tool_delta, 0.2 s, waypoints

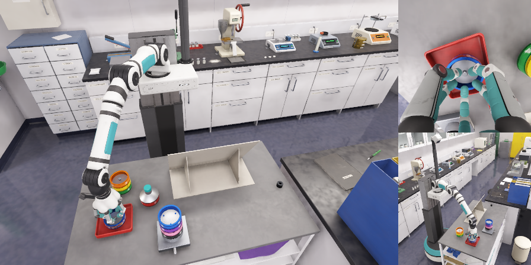R -378 887 524, 0 100 0, 86 0 50, 31, tips 0 -23 146, 24 -8 147, 14 20 147, -14 19 147, -23 -7 147. Base. Camera 943, 0 64 77, 100 1 0

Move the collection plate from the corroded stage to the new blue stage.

R500500506500500499490t500503500i496501500m498496500r503496500l505502500 B500499500
